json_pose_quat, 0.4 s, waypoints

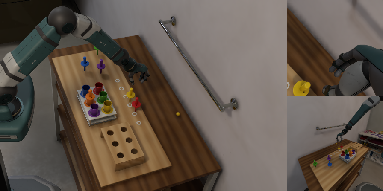R 598 290 976, 0 0 -100, 89 45 0, 30, tips 15 24 124, 24 69 125, 7 69 125. Base. Camera 388 -1052 2302, 13 68 -72, 99 -7 10
{"arm": {"position": [0.598, 0.290, 0.976], "rotation": [0.001, -0.525, -0.851, -0.001], "gripper": 0.030, "thumb": [0.015, 0.024, 0.124], "index": [0.024, 0.069, 0.125], "middle": [0.007, 0.069, 0.125]}, "base": [0.000, 0.000, 0.000]}

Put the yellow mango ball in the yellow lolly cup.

{"arm": {"position": [0.732, 0.252, 0.915], "rotation": [0.035, -0.641, -0.765, -0.055], "gripper": 0.028, "thumb": [0.015, 0.025, 0.124], "index": [0.024, 0.068, 0.125], "middle": [0.007, 0.068, 0.125]}}
